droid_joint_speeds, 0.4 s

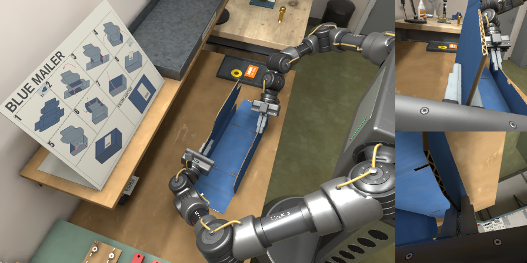R joints 56 40 -82 106 -47 5 56, 413 -76 67, -15 72 -67, -99 -4 16, 3. L joints 58 43 -99 78 14 53 57, 544 135 147, 4 -100 1, -99 -4 -11, 3. Torso joints 767. Base. Camera 269 705 1073, 29 -52 -80, -87 -50 0

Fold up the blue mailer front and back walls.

[-0.28, 0.21, 0.02, 0.49, 0.43, -0.71, -0.57, 0.77, 0.00, 0.01, 0.00, 0.01, 0.00, -0.01, -0.01, 1.00, 0.000, 0.000, 0.000, 0.000]
